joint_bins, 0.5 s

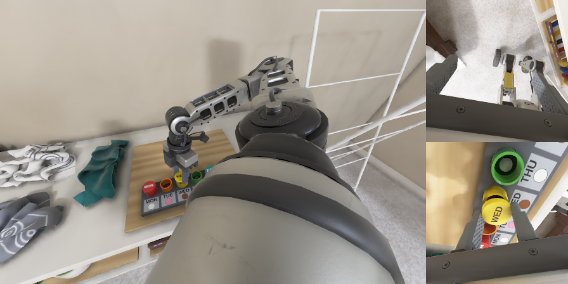R joints 69 87 -90 135 -101 67 -24, 288 -284 76, 5 17 -98, -95 31 0, 40. L joints -25 126 40 115 123 -85 44, 362 269 305, 0 0 -100, 0 -100 0, 110. Torso joints 413. Base. Head -66 43. Camera 74 -76 491, 30 -67 -68, -91 -41 0

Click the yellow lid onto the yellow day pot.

118 123 121 121 116 116 128 65 127 129 128 127 128 128 128 255 128 128 128 128 128 128
